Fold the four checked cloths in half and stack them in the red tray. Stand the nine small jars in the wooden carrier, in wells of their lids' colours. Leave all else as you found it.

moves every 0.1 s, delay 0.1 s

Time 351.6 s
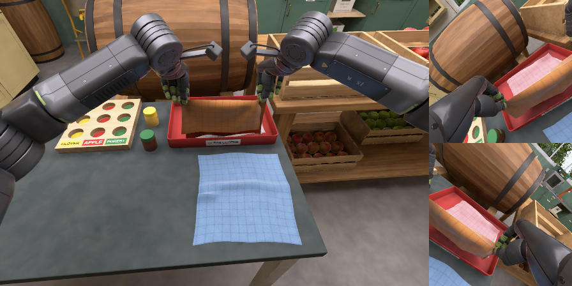C547 R534589377497600499489500599000t515539623i518553625m504554625r488548622l473550610e598554302 L479589373503600500502500400000t516456625i521445627m502452626r487453622l472451609e416562303 E497542

hold
hold
hold
hold
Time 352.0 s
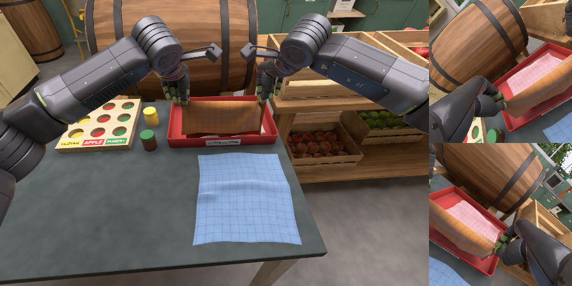C547 R534590377497600500489500599000t515539623i518553625m504554625r488548622l473550610e598555302 L479590373503600500502500400000t516456625i521445627m502452626r487453622l472451609e416562303 E497542

hold
hold
R500499500 L499500500
R500500501 L499501501
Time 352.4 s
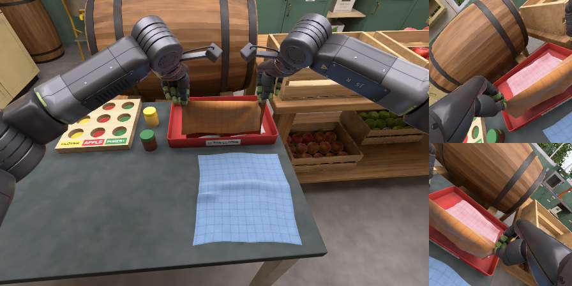C547 R534590377497600500489500599000t515539623i518553625m504554625r488548622l473550610e598555302 L479590373503600500502500400000t516456625i521445627m502452626r487453622l472451609e416562303 E497542

R500502502 L499503502
R500503503 L499503503
R500503503 L499504503
R500504502 L499505503
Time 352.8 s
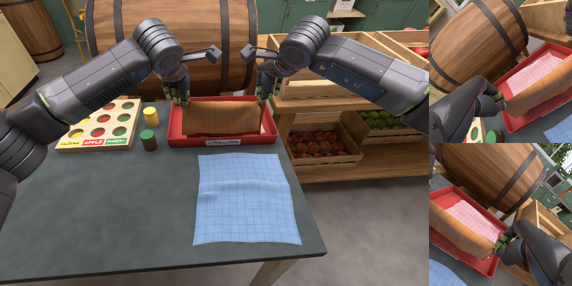C547 R534591378497600499489500599000t515539623i518553625m504554625r488548622l473550610e597555302 L479591375503600500502500400000t516456625i521445627m502452626r487453622l472451609e416563303 E497542

R500504502 L499506502
R500504501 L499506501
R500504501 L499506500
R500505500 L499506500
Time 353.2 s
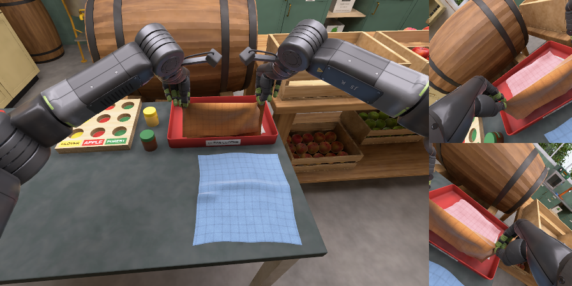C547 R534593379497600499489500599000t515539623i518553625m504554625r488548622l473550610e597556302 L479594376503600500502500400000t516456625i521445627m502452626r487453622l472451609e417564303 E497542

R500505500 L499506500
R500505500 L499506500
R500504500 L499505500
R500503500 L499504499e499499500
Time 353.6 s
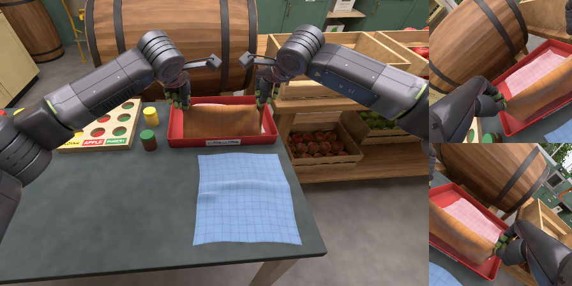C547 R534596380497600499489500599000t515539623i518553625m504554625r488548622l473550610e597557303 L479596376503600500502500400000t516456625i521445627m502452626r487453622l472451609e417566303 E497542

R500502499 L499503499
R500501499
hold
L499499499
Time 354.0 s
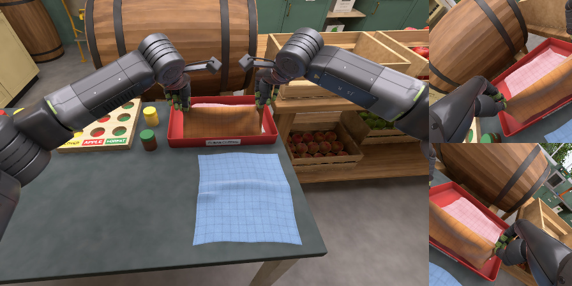C547 R534597380497600499489500599000t515539623i518553625m504554625r488548622l473550610e597558302 L479598376503600500502500400000t516456625i521445627m502452626r487453622l472451609e416565303 E497542

hold
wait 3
R500500500 L499501500
R500502501 L499503501
R500505502 L499506502
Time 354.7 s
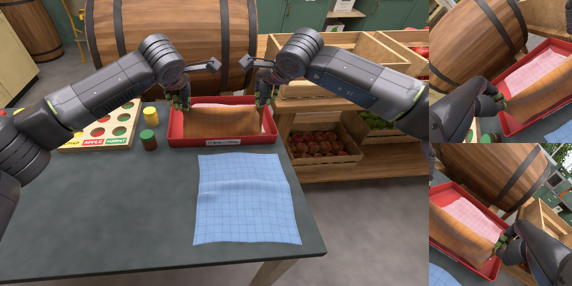C547 R534597380497600500489500599000t515539623i518553625m504554625r488548622l473550610e597558303 L479598376503600500502500400000t516456625i521445627m502452626r487453622l472451609e416565303 E497542

R500507503 L498507503
R500508504 L498508504
R500508505 L499508504
R499508505 L499509505
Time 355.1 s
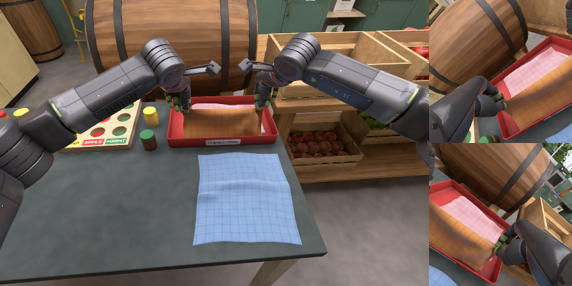C547 R534600381497600499489500599000t515539623i518553625m504554625r488548622l473550610e596559303 L479601378503600500502500400000t516456625i521445627m502452626r487453622l472451609e417567303 E497542

R499508505 L498508505
R500507506 L498507506
R500507506 L499507506
R500507506 L499508506
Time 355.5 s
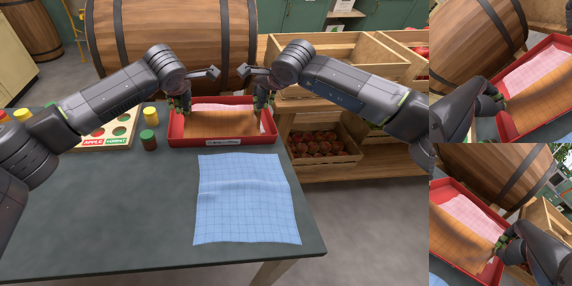C547 R534604384497600499488500599000t515539623i518553625m504554625r488548622l473550610e594561304 L479604380503600500502500400000t516456625i521445627m502452626r487453622l472451609e418568303 E497542

R500507506 L499508506
R500507506 L499507506
R500507506 L498507505
R500506505 L498506505
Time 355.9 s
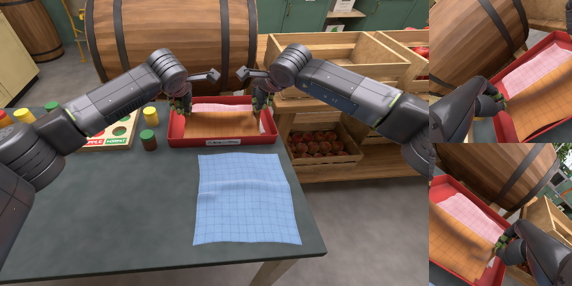C547 R534607387497600499488500599000t515539623i518553625m504554625r488548622l473550610e592562304 L479608383503600500502500400000t516456625i521445627m502452626r487453622l472451609e420570304 E497542

R500504504 L499505504
R500503503 L499503503
R500502502 L499502502
hold
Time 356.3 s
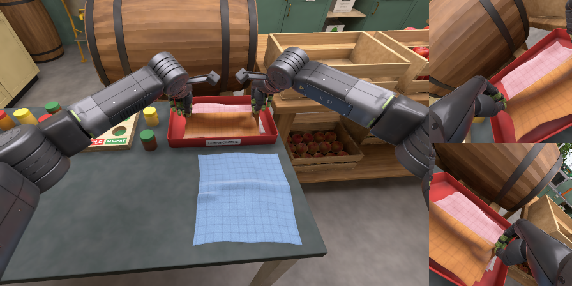C547 R534609389497600499489500599000t515539623i518553625m504554625r488548622l473550610e591563305 L479610385503600500502500400000t516456625i521445627m502452626r487453622l472451609e422571304 E497542

hold
hold
R500499501 L498499501
R500499503 L498499503
R499500506 L499499506
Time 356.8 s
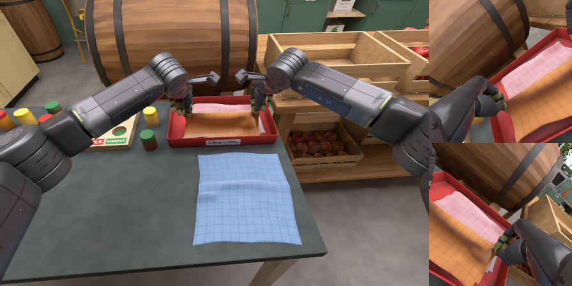C547 R534610390497600500488500599000t515539623i518553625m504554625r488548622l473550610e590563305 L478611386503600500502500400000t516456625i521445627m502452626r487453622l472451609e422571304 E497542

R500500508 L499499508
R500500510 L499500509
R500499510 L499500509
R500500509 L498501509
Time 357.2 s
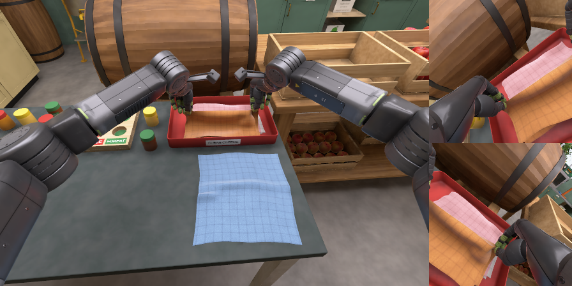C547 R534611393497600499489500599000t515539623i518553625m504554625r488548622l473550610e587564307 L478611389503600500502500400000t516456625i521445627m502452626r487453622l472451609e425570305 E497542

R499501509 L498501509
R499503509 L498502508
R500503508 L499503508
R500504507 L499504507
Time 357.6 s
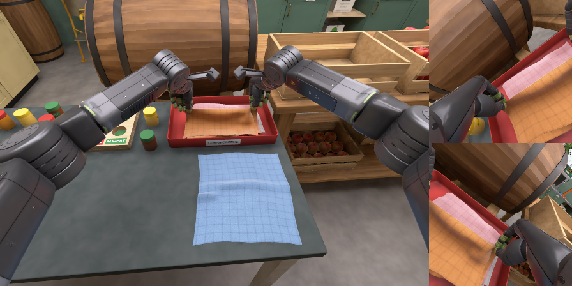C547 R533612397497600499489500599000t515539623i518553625m504554625r488548622l473550610e584564308 L478613393503600500502500400000t516456625i521445627m502452626r487453622l472451609e428570305 E497542

R500505507 L499505506
R500505506 L498505505
R500504505 L498504504
R500502503 L499503503
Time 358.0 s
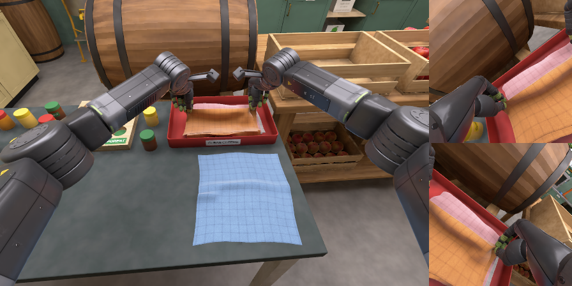C547 R533615401497600499488500599000t515539623i518553625m504554625r488548622l473550610e580565309 L478615396503600500502500400000t516456625i521445627m502452626r487453622l472451609e432570306 E497542

R500501502 L499501502
hold
hold
L499499499
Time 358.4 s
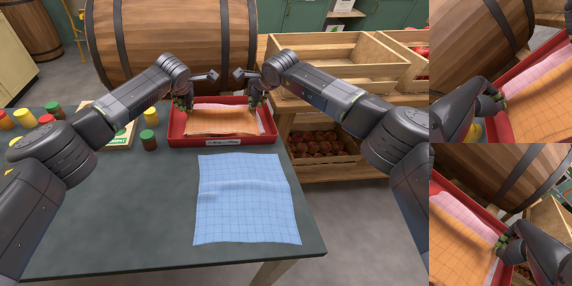C547 R533615401497600499489500599000t515539623i518553625m504554625r488548622l473550610e579565309 L478616397503600500502500400000t516456625i521445627m502452626r487453622l472451609e433570306 E497542

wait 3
R500497499 L499496499
R500494499 L499494499
R500491499 L499491500
R500489498 L498489500
R500488498 L498487500
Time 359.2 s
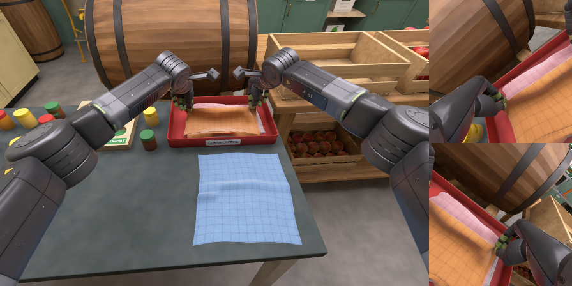C547 R534614401497600499489500599000t515539623i518553625m504554625r488548622l473550610e579564310 L478614397503600500502500400000t516456625i521445627m502452626r487453622l472451609e434569306 E497542

R500487497 L499487499
R500487497 L499488498
R500488496 L499488497
R500488495 L499488496
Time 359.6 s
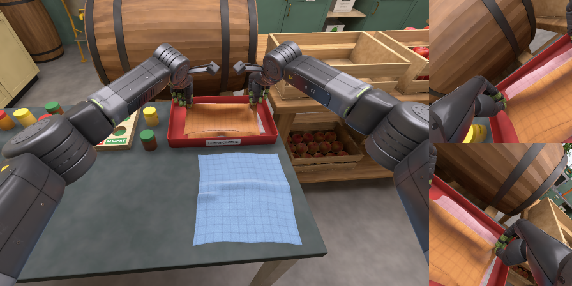C547 R534610401497600499489500599000t515539623i518553625m504554625r488548622l473550610e580563309 L478610398503600500502500400000t516456625i521445627m502452626r487453622l472451609e433568307 E497542

R500489494 L499488495e496492501
R500490494 L499490495
R500492495 L498491495
R500493496 L499493496
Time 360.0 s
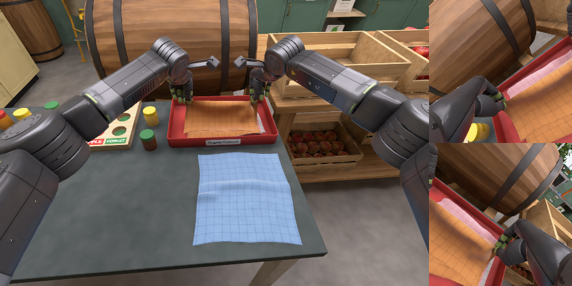C547 R533606399497600500489500599000t515539623i518553625m504554625r488548622l473550610e582561309 L478606396503600500502500400000t516456625i521445627m502452626r487453622l472451609e432565307 E497542

R500494497 L499495497
hold
L499498498
hold
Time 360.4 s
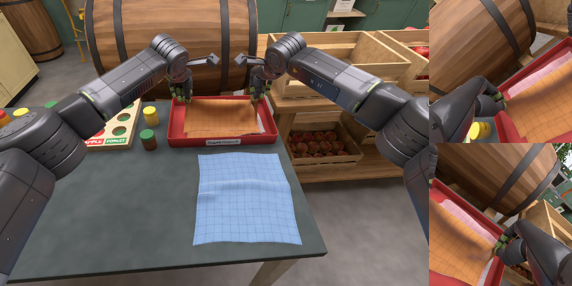C547 R533604398497600499489500599000t515539623i518553625m504554625r488548622l473550610e582560309 L478604395503600500502500400000t516456625i521445627m502452626r487453622l472451609e431565307 E497542

hold
R500498497 L499497497
R500496496 L499495495
R500495494 L499493492
R500494492 L499493491
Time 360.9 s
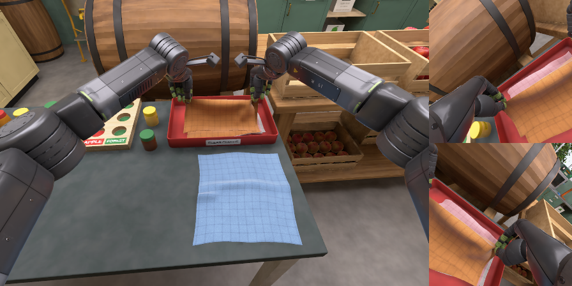C547 R534604398497600500489500599000t515539623i518553625m504554625r488548622l473550610e584560308 L478603394503600500502500400000t516456625i521445627m502452626r487453622l472451609e429564306 E497542

R500494491 L499492490
R500493491 L499492490
R500493492 L499491490
R500493492 L499491490
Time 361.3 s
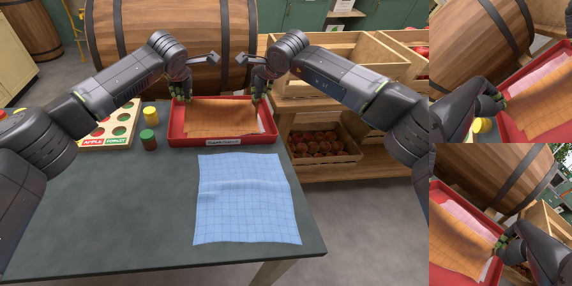C547 R534602395497600500489500599000t515539623i518553625m504554625r488548622l473550610e586559308 L478601391503600500502500400000t516456625i521445627m502452626r487453622l472451609e427564306 E497542

R500494492 L500491490
R500494491 L500492490
R500494491 L499492489500499501500
R500493491 L499493489
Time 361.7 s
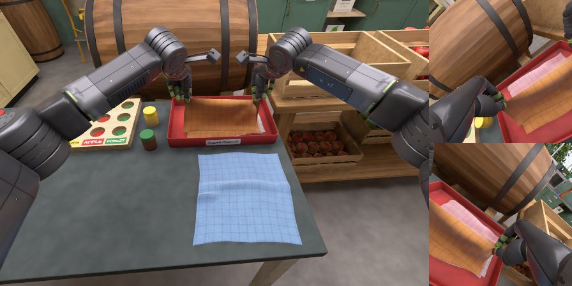C547 R534600392497600500489500599000t515539623i518553625m504554625r488548622l473550610e589558306 L479598387503600500502500400000t516456625i521445627m502452626r487453622l472451609e424563305 E497542

R499494491500499500500 L499494489500499500500
R500494491 L499494488
R500495490500499500500 L499495488500499500500
R500495490500499500500 L499496488500498500500
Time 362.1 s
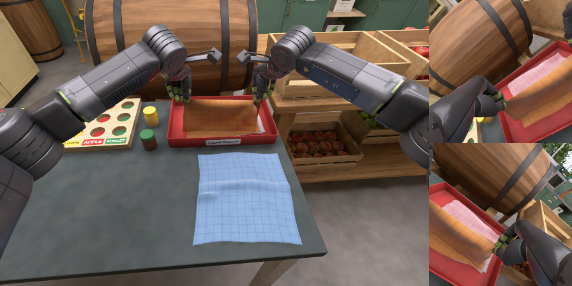C547 R534598389497600500488500599000t515539623i518553625m504554625r488548622l473550610e591558305 L479596383503600500504500400000t516456625i521445627m502452626r487453622l472451609e421563305 E497542

R500497490500498500500 L500497487
R500497491 L500498488500498500500
R500499491500498500500 L499501490
R500501493 L499504493
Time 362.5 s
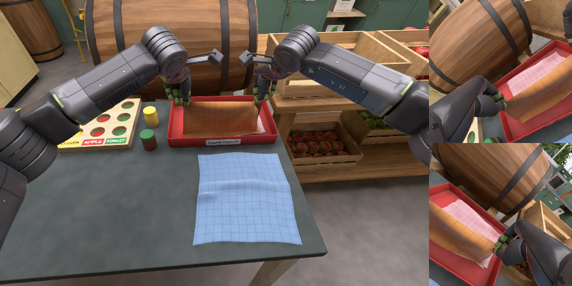C547 R534597385497600500486500599000t515539623i518553625m504554625r488548622l473550610e594558304 L479595379503600501506501400000t516456625i521445627m502452626r487453622l472451609e419564304 E497542

R500503495 L499506496
R500503497 L499505498
R500502498 L499504499
R500501499 L499502499
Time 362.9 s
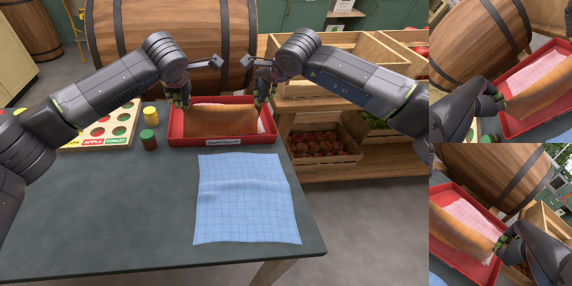C547 R534598384497600500485500599000t515539623i518553625m504554625r488548622l473550610e595558304 L479598378503600501507500400000t516456625i521445627m502452626r487453622l472451609e418566304 E497542

hold
R500500499
hold
hold
hold
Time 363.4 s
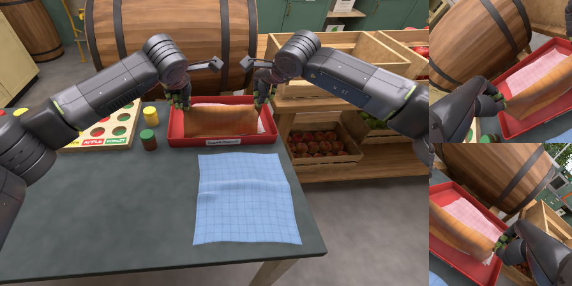C547 R534599384497600500485500599000t515539623i518553625m504554625r488548622l473550610e595559304 L479598378502600501507500400000t516456625i521445627m502452626r487453622l472451609e418566304 E497542

hold
R500500501 L499501501
R499501504 L499502504
R499504507 L499504507
R500506509 L499506510
R500507510 L499508511
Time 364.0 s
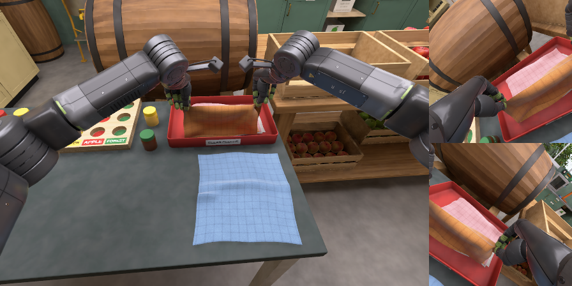C547 R534600386497600500485500599000t515539623i518553625m504554625r488548622l473550610e593559304 L479599379503600500507500400000t516456625i521445627m502452626r487453622l472451609e419566304 E497542

R499508510 L499508510
R499509509 L499508509
R499509509 L499509509
R499508509 L499509510
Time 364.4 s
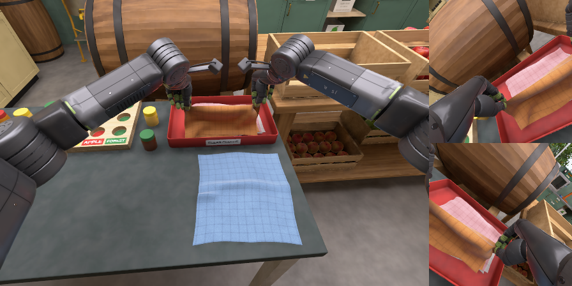C547 R534603390497600499485500599000t515539623i518553625m504554625r488548622l473550610e590560306 L479603384503600500507500400000t516456625i521445627m502452626r487453622l472451609e422567304 E497542

R500508509 L499509509e508500502
R500509508 L499509509
R499509508 L499509509
R499509508 L499509509
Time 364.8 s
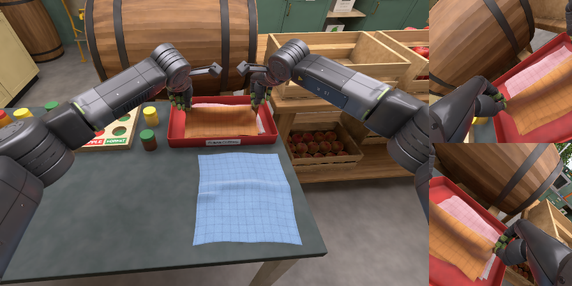C547 R534607394497600500485500599000t515539623i518553625m504554625r488548622l473550610e587562307 L479607388502600500507500400000t516456625i521445627m502452626r487453622l472451609e425568305 E497542

R499509509 L499509509
R500509509 L499509509
R500509509 L499509509
R499508508 L499509509
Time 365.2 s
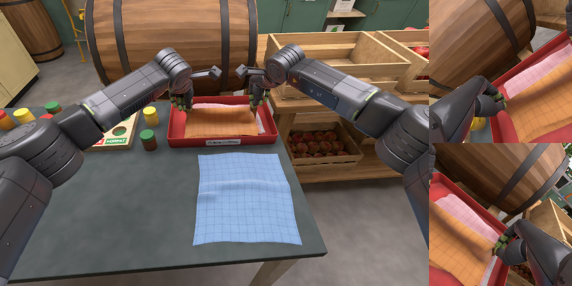C547 R533611398497600499485500599000t515539623i518553625m504554625r488548622l473550610e583564308 L479611392503600500507500400000t516456625i521445627m502452626r487453622l472451609e428569306 E497542

R499508508 L499509509500501500500
R499509508 L499509509
R500509508 L499509509
R500508507500501499500 L499509508
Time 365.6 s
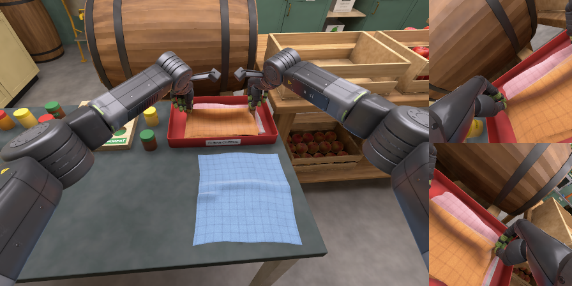C547 R533615402497600499485500599000t515539623i518553625m504554625r488548622l473550610e579565310 L478615396503600500506500400000t516456625i521445627m502452626r487453622l472451609e433570306 E497542

R500506506 L499507506
R499505505 L499506504
R500504504 L499504504
R500502502 L499503503
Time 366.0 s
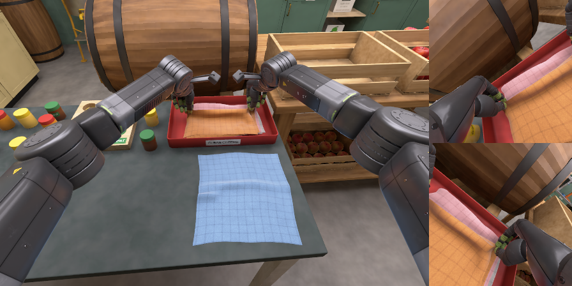C547 R533619405498600499486501599000t515539623i518553625m504554625r488548622l473550610e574566311 L478619399503600500506500400000t516456625i521445627m502452626r487453622l472451609e437570306 E497542

R500501501 L499502502
R500500500
hold
hold
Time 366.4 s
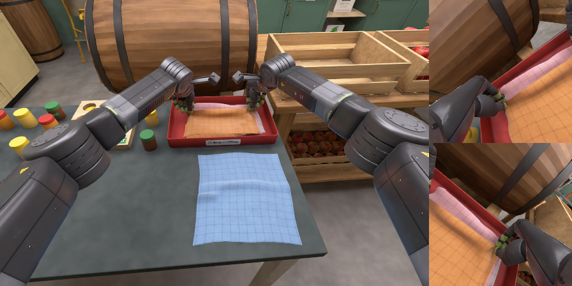C547 R533620406498600499486500599000t515539623i518553625m504554625r488548622l473550610e572567311 L478620400503600500506500400000t516456625i521445627m502452626r487453622l472451609e439571307 E497542

Rt504528487 Lt504468483
Rt503520491i502489495m500496497r500504500l499504500 Lt502478490i499516494m502503497r500495500l499496501
Rt501503498i502503499m500505499r499512500l499508500 Lt500499497i500501497m502492499r500490500l499490501
Rt500490501i502512500m500511500r500515500l499517500 Lt499514500i500491499m501488500r499479502l500484501
Rt499487502i500512501m500510501r500511500l500514500 Lt499517500i500488500m501488500r500485501
Ri500510501m500507501r500508500 Lt499517500i500490499m501488500r500492499l501494499
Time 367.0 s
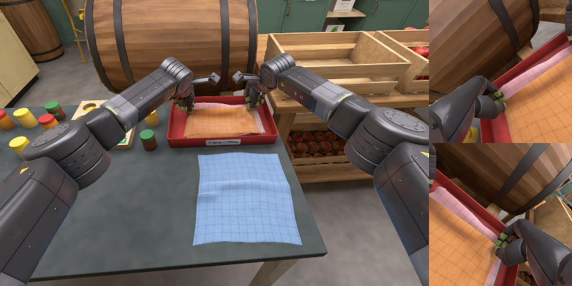C547 R534620406498600499486500599010t515536623i521560625m504562625r487561622l471562610e572567311 L478620400502600500506500400006t515462624i521440626m503443625r487438623l471438610e439571306 E497542

Ri500503500r500504500l501503500 Lt500507500i500496499m501493500r501498499l501496499
Rt500499500 Lt500501500i500501499
hold
hold
